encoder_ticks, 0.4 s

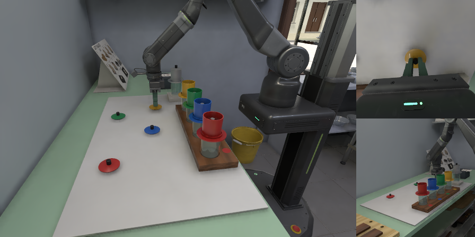R joints 10 54 81 0 45 -10, 582 -159 41, 0 0 -100, 0 -100 0, 12. Torso joints 481. Base. Camera 620 716 409, -15 -87 -46, -99 16 1
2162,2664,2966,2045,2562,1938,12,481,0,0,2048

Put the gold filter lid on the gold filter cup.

2158,2563,2970,2046,2659,1941,2,481,0,0,2048
